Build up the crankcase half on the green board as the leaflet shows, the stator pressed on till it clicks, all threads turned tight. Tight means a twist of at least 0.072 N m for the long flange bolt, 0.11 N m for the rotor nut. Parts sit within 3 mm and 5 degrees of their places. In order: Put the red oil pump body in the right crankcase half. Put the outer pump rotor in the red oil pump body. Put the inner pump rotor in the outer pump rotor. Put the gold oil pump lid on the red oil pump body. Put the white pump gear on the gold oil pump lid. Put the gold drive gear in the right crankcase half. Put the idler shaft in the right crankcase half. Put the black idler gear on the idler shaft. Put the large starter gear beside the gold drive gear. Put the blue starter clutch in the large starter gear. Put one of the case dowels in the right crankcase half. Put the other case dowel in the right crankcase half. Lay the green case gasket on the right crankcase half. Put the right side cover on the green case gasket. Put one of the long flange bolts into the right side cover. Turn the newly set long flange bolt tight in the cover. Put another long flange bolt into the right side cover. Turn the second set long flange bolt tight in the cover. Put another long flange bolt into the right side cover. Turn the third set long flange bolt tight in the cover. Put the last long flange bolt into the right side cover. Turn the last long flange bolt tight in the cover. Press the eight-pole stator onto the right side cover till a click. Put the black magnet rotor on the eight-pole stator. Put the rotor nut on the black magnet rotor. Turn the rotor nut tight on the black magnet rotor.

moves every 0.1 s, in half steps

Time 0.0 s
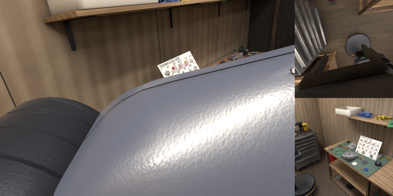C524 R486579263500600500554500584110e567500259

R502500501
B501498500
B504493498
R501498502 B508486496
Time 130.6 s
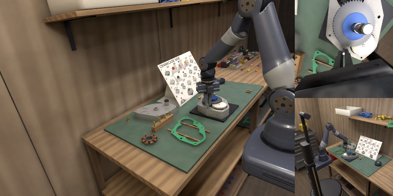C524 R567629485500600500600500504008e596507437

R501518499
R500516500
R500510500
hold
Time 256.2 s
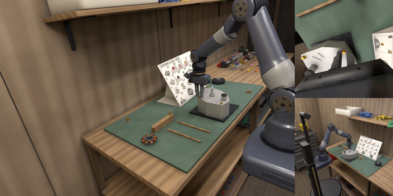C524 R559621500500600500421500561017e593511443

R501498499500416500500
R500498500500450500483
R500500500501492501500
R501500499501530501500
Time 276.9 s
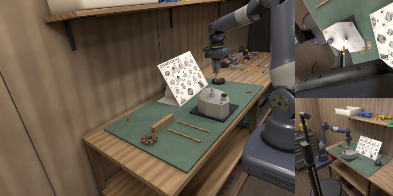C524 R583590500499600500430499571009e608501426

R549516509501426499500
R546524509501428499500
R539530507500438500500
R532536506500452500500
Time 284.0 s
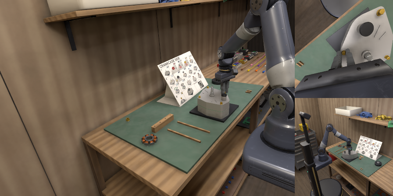C524 R595622503500600501413501451017e608507441

R500498500500398500500
R501498499500386500500
R501498499500382500500
R500500500499382499500
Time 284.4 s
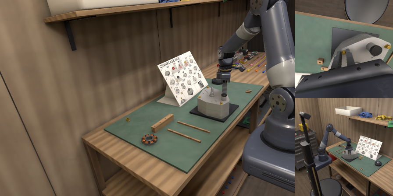C524 R595621503500600501470501405017e608507441

R500500500499380499500
R500500500500382500500
R501498499500384500500
R501498499500384500500
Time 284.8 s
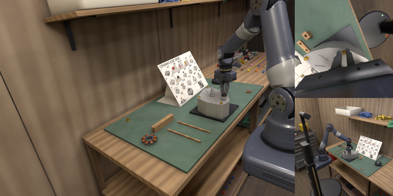C524 R595622503500600501557501418017e608507441

R500498497500382500500
R501500499500380500500
R500500500499382499500
R500498500499384499500
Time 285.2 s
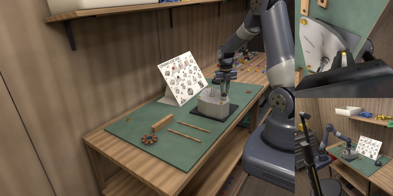C524 R595621503500600501600500504017e608507441

R500498500500382500500
R501498499500382500500
R501500499500382500500
R500500500500382500500
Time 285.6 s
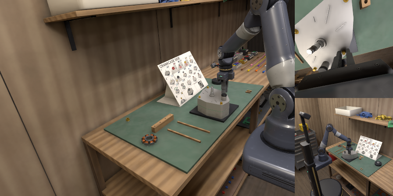C524 R595621503500600501560500580017e608507441

R500500500500382500500
R500498497500382500500
R501498499500382500500
R500498500500380500500
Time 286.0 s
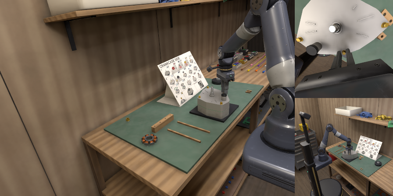C524 R595621503499600500474499596017e609507441

R500500500500388500500
R500500500500416500500
R501498499500448500500
R501498499500474500500
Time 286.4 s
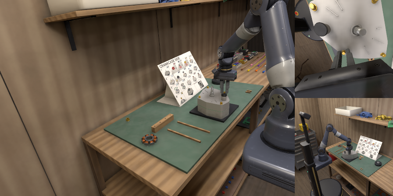C524 R595621503500600500421500562017e608507441

hold
hold
R500500500500518500483
R500500500500540500500
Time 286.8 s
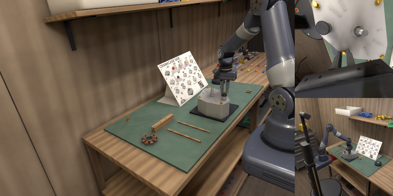C524 R595621503500600500420500560017e608507441

R499500499500572500500
R500500500500602500500
R500500500500616500500
R500500500501620499500
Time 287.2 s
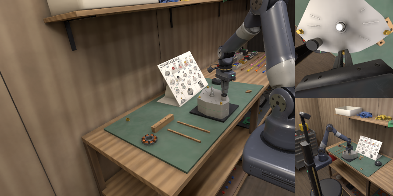C524 R595621503500600500480500598009e609507442

R500500500501618499500
R500500500500618500500
R500500500500618500500
R500500500500618500500
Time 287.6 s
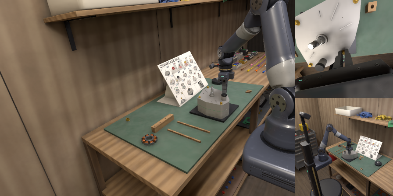C524 R595621503500600500564500577009e608507441

R500500500501618501500
R500500500500620500500
R500500500500618500500
R500500500500618500500
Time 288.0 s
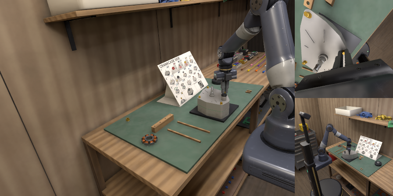C524 R595621503500600500600500498009e608507441

R500500500500618500500
R500500500500618500500
R500500500500618500500
R500500500501618499500
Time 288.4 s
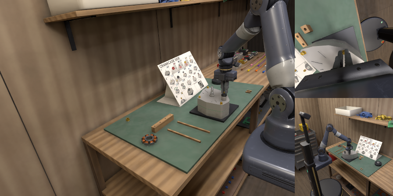C524 R595621503500600500569500428009e608507442

R500500500501618499500
R500500500500618500500
R500500500500618500500
R500500500500618500500
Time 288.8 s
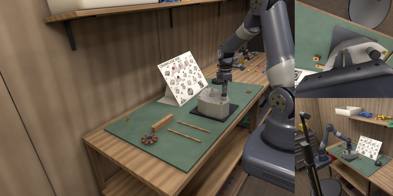C524 R595621503500600500476500403009e608507442

R500500500500618500500
R500500500500614500500
R500500500500584500500
R500500500500550500510
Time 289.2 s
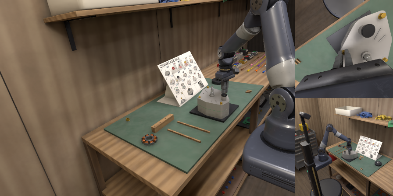C524 R595621503499600500414500449009e609507442

R500500500500508500508
R500500500500472500500
R500498497500430500500
R500498497500396500500
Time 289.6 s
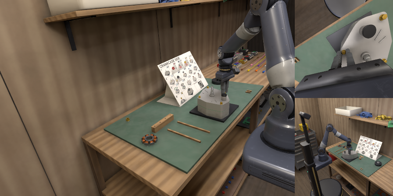C524 R595621503500600500425500434017e608507442

R501500499500384500500
R500500500500382500500
R500500500500380500500
R501498499500382500500
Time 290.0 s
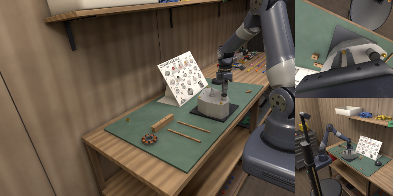C524 R595621503500600500504500400017e608507442

R501498499500384500500
R501500499500380500500
R500500500500382500500
R500500500500380500500
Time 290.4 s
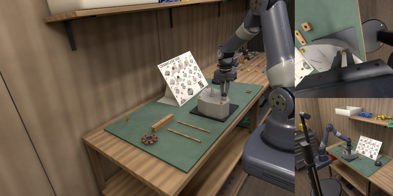C524 R595621503500600500580500440017e608507441

R500498500500382500500
R501498499500382500500
R501500499500380500500
R501500499500382500500
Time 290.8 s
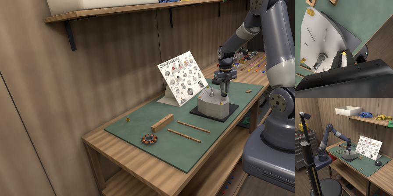C524 R595621503500600501599500515017e608507441

R500500500500382500500
R500498500500382500500
R500498500500382500500
R501500499500382500500
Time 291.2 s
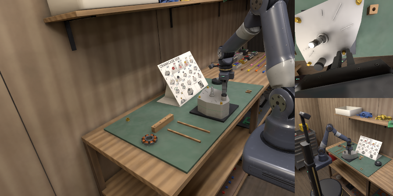C524 R595621503499600501540500592017e609507441

R500500497500382500500
R500500497500382500500
R500498500500382500500
R500500500500388500500
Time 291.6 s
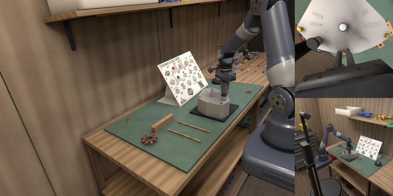C524 R595621503499600500453500588017e609507441

R500500500501416499500
R501500499501450499483
R501498499500492500500
R501498499500530500500
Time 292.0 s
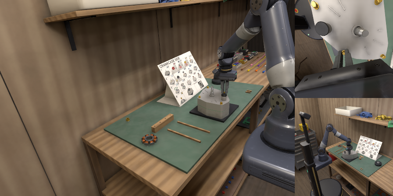C524 R595621503500600500422500563009e608507441

R500498500500572500500
R500498500500602500500
R500498500500616500500
R500498500500616500500
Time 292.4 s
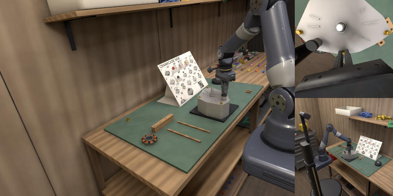C524 R595621503500600500480500598009e608507442

R500498500500618500500
R500498500500620500500
R500498500500618500500
R500498500500618500500
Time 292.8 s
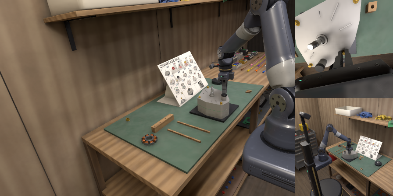C524 R595621503500600500564500577009e608507442

R500498500500620500500
R500498500500618500500
R500498500500618500500
R499498499500618500500
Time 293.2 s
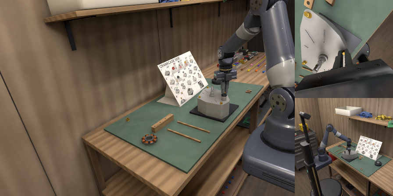C524 R595622503499600500600501498009e608507442

R499498499500618500500
R499498499500618500500
R499498499500618500500
R499498499500618500500
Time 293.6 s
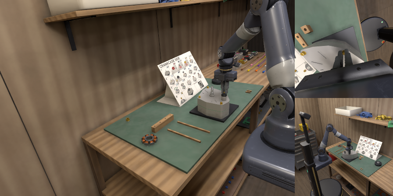C524 R595622503499600500569501428009e609507442

R499498499500618500500
R499498499500618500500
R499498499500618500500
R499498499500618500500
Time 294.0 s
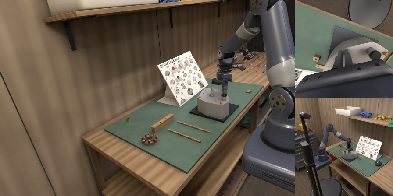C524 R595622503499600500476500403009e609507442

R499498499500618500500
R500498500500614500500
R499498501500584500500
R499498501500554500500
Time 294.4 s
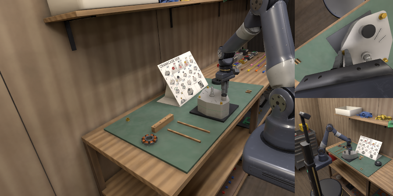C524 R595622503500600500414500449009e608507442

R499498501500526500500
hold
hold
R500498500500482500510
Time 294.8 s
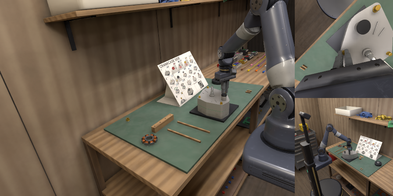C524 R595622503500600500409500460009e608507442

R500498500500460500508
R500498500500426500500
R499500499500398500500
R499500499500386500500
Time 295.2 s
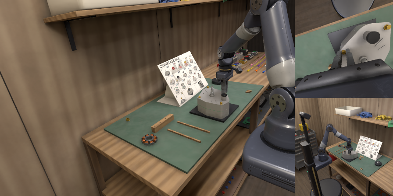C524 R595621503500600500441500419017e608507442

R501500499500384500500
R501500499500382500500
R501500499500380500500
R501498499500382500500
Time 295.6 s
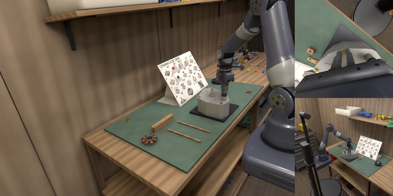C524 R595622503500600501526501404017e608507442

R501498499500382500500
R500500500500382500500
R500500500500384500500
R500500500500382500500
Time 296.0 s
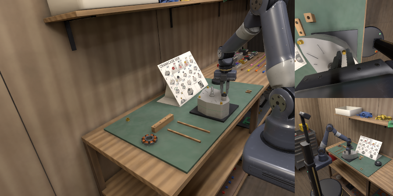C524 R595622503500600501586501450017e608507442

R501498499500380500500
R501498499500382500500
R501500499500382500500
R500500500500382500500
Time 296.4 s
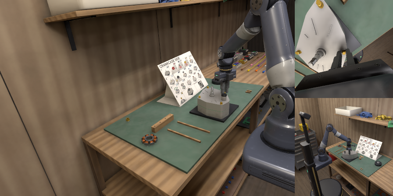C524 R595622503499600500588500547017e609507441

R500500500500382500500
R500498500500382500500
R501498499500382500500
R500500497501382499500
